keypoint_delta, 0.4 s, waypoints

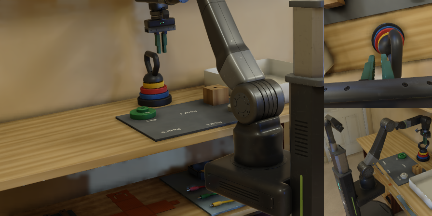R -24 327 2059, 0 100 0, -93 0 -37, 12. Camera 1296, -2 26 96, 100 7 0

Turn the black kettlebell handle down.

R490510469490500496512500505
